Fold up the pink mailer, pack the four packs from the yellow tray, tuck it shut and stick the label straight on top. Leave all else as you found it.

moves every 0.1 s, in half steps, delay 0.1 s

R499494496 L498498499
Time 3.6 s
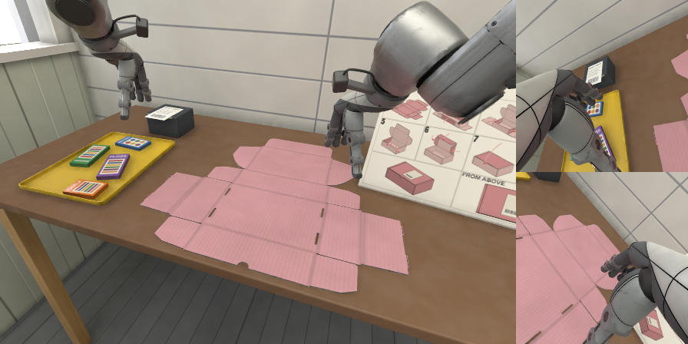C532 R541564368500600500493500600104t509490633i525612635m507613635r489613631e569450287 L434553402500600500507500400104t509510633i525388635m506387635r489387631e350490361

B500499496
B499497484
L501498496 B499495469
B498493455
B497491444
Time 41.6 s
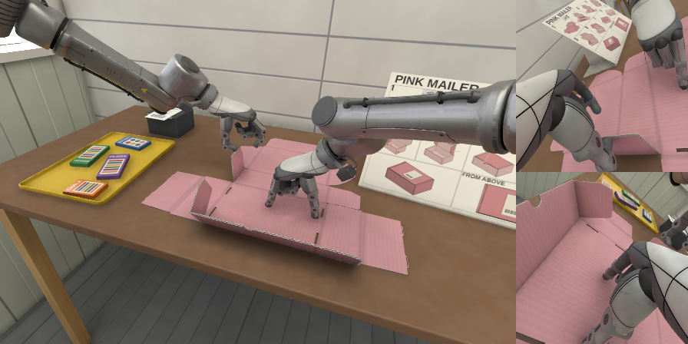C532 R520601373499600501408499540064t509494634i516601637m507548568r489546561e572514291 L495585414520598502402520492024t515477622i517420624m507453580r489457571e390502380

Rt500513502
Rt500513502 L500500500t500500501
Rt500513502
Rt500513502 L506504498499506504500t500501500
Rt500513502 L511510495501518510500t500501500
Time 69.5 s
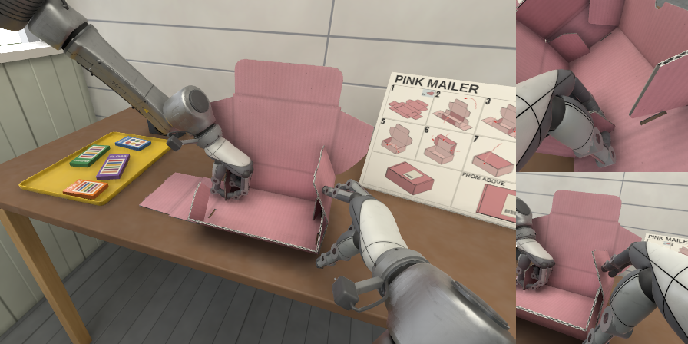C532 R529582339467568565527441576104t509491633i525612635m507613635r489543571e543558202 L487604385495600501402495521001t517470620i522455618m507452568r489453560e400500380

R490500522490502503500m500495500e534490526 Lt502474493
R494500523488500501500e552478529 Lt502474493
R496498524488500501500e555474532 Lt502474493
R496498522488500501500t500499500i501508498m500498500e553474533 Lt502474493
R498500521488498501500m500495500e547476532 Lt502474493
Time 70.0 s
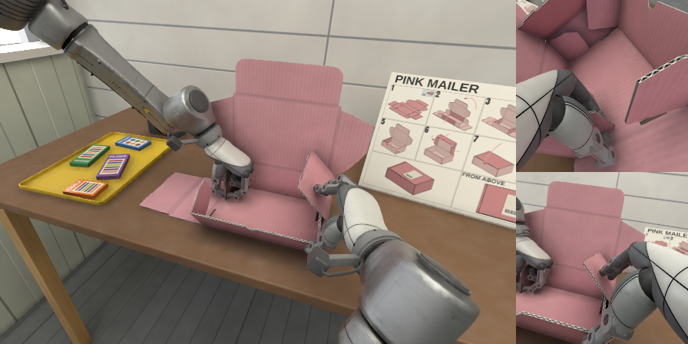C532 R527581344468572562532447579093t510495634i525604637m507606635r489543571e549557208 L487604385495600501402495521001t517470620i522455618m507452568r489453560e400500380

R497502520490498501500m500491500e540480530 Lt502474493
R499502519494496500500m500495500e531484527 Lt502474493
R501504516498494499500m500494501e523488521 Lt502474493
R501506516498494499500m500499501e518490518 Lt502474493
R501506516498494499500t500506501i500498501m500498501r500500499 Lt502474493
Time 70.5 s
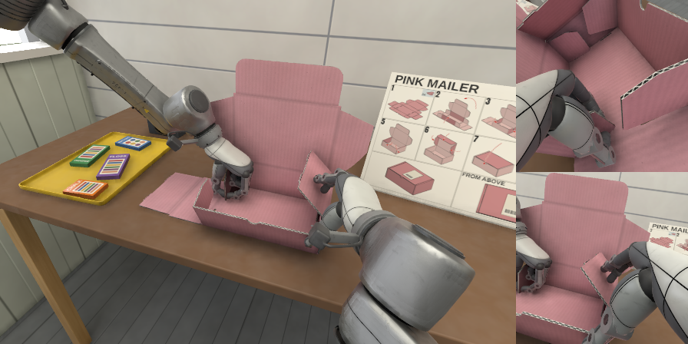C532 R528580347467575557531451582095t509493634i526612635m507598634r489543571e557553214 L487604385495600501402495521001t517470620i522455618m507452568r489453560e400500380

R499506517498492499500t500511502i500496501m500497500r500500497 Lt502474493
R497508518495492497500t500513502i500495501m500496500 Lt502474493
R494508516487492489500t500510501i500497501r500500497 Lt502474493
R490510515477492479500t500509500i500497501m500496501r500500497 Lt502474493
R489510513474494474500t499507500i500497501r500500497 Lt502474493
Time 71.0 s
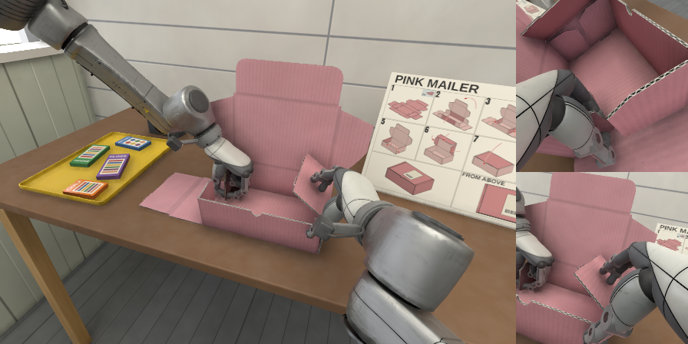C532 R528581350468579553525453585081t511503635i525607636m506594634r489543568e563548220 L487604385495600501402495521001t517470620i522455617m507452568r489453560e400500380

R491510513471494473500t499506500i500497500m500497501r500501497 Lt502474494
R491506511466490474500t499505500i500497500m500497501r500501497 Lt502474494
R495504510462488476500t499505500r500501497 Lt502475494
R498498509458486479500t499506499i500498499m501497500r500501497 Lt502475494
R502494508453484480500t499505499m501497500 Lt502475494
